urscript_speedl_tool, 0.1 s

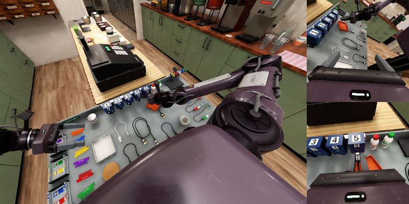R -17 542 460, -41 63 66, 85 0 52, 14. L -292 410 147, 82 48 31, 52 -41 -75, 110. Camera 1483, 0 80 60, 100 0 0

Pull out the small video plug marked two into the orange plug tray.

speedl(in_tool([-0.021, 0.023, -0.018, -0.03, -0.09, 0.09]), a=5) # right
rq_move(255) # right
speedl(in_tool([0.000, 0.000, 0.000, 0.00, 0.00, 0.00]), a=5) # left
rq_move(0) # left
